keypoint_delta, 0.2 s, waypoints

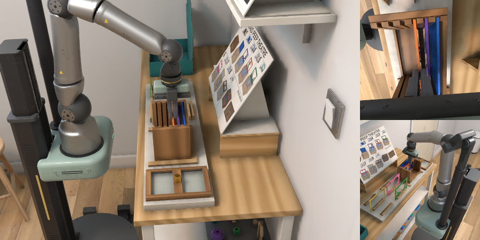R -46 709 1164, 0 100 0, 100 0 6, 3. Camera 871, -2 53 85, 100 3 0

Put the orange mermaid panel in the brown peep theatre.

R499501501492499498512499499
